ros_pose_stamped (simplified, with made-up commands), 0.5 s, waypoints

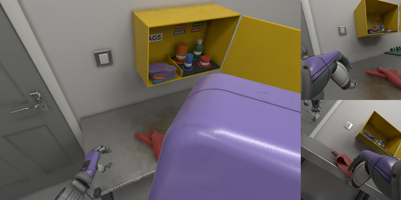R 391 -220 3, 68 1 -73, 73 -4 68, 28, tips 15 25 124, 21 67 126, 4 68 125, -13 69 122. L 474 72 152, 29 -57 -77, -90 13 -43, 40, tips 15 -19 125, 21 -74 125, 4 -74 125, -13 -75 121. Base. Camera 118 38 824, 65 -28 -70, -38 -92 2
right_pose: {position: {x: 0.3914, y: -0.2198, z: 0.0030}, orientation: {x: 0.669, y: 0.647, z: 0.268, w: 0.248}}
right_gripper: {position: 0.0283}
right_thumb: {thumb_x: 0.0149, thumb_y: 0.0246, thumb_z: 0.1243}
right_index: {index_x: 0.0212, index_y: 0.0674, index_z: 0.1256}
right_middle: {middle_x: 0.0041, middle_y: 0.0684, middle_z: 0.1254}
right_ring: {ring_x: -0.0127, ring_y: 0.0688, ring_z: 0.1217}
left_pose: {position: {x: 0.4737, y: 0.0717, z: 0.1524}, orientation: {x: 0.570, y: -0.747, z: 0.334, w: 0.064}}
left_gripper: {position: 0.0399}
left_thumb: {thumb_x: 0.0150, thumb_y: -0.0193, thumb_z: 0.1245}
left_index: {index_x: 0.0209, index_y: -0.0741, index_z: 0.1251}
left_middle: {middle_x: 0.0037, middle_y: -0.0743, middle_z: 0.1254}
left_ring: {ring_x: -0.0128, ring_y: -0.0750, ring_z: 0.1212}
base: {forward: 0.0000, left: 0.0000, turn_left: 0.000}

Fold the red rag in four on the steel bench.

right_pose: {position: {x: 0.3858, y: -0.2206, z: 0.0077}, orientation: {x: 0.669, y: 0.647, z: 0.268, w: 0.248}}
right_gripper: {position: 0.0116}
right_thumb: {thumb_x: 0.0149, thumb_y: 0.0320, thumb_z: 0.1244}
right_index: {index_x: 0.0212, index_y: 0.0559, index_z: 0.1257}
right_middle: {middle_x: 0.0041, middle_y: 0.0587, middle_z: 0.1254}
right_ring: {ring_x: -0.0127, ring_y: 0.0591, ring_z: 0.1217}
left_gripper: {position: 0.0396}
left_thumb: {thumb_x: 0.0150, thumb_y: -0.0191, thumb_z: 0.1245}
left_middle: {middle_x: 0.0037, middle_y: -0.0743, middle_z: 0.1253}
base: {forward: 0.0001, left: -0.0003, turn_left: 0.000}
